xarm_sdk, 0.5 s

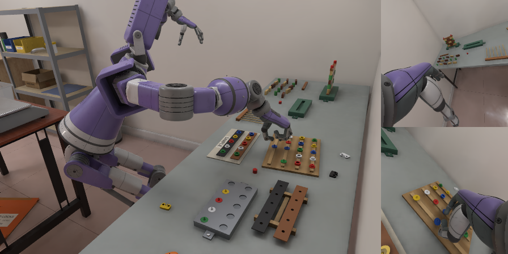R 595 -338 40, 0 0 -100, 97 -25 0, 6, tips 17 32 107, 18 62 108, 7 44 74, -10 40 66. L 391 349 309, 0 0 -100, -100 0 0, 96, tips 15 12 123, 21 -106 124, 4 -106 125, -13 -107 122. Camera 202 -1178 541, 9 90 -43, 99 -13 -6
right.set_servo_cartesian([595.4, -337.6, 40.5, -179.8, 0.0, 75.8])
right.set_gripper_position(53)
right.move_thumb(17.3, 32.0, 106.6)
right.move_index(18.2, 62.1, 108.2)
right.move_middle(6.5, 43.9, 74.0)
right.move_ring(-9.9, 39.9, 66.4)
left.set_servo_cartesian([390.7, 349.1, 309.1, 180.0, 0.0, -90.0])
left.set_gripper_position(850)
left.move_thumb(15.0, 12.0, 123.1)
left.move_index(21.1, -105.7, 124.2)
left.move_middle(4.0, -106.2, 125.3)
left.move_ring(-12.5, -106.9, 121.5)

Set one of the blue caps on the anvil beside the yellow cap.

right.set_servo_cartesian([596.4, -333.1, 20.4, -179.8, 0.0, 75.8])
right.set_gripper_position(55)
right.move_thumb(16.8, 31.3, 106.6)
right.move_middle(6.5, 44.0, 73.7)
right.move_ring(-9.9, 39.9, 66.5)
left.set_servo_cartesian([390.8, 349.0, 309.1, 180.0, 0.0, -90.0])
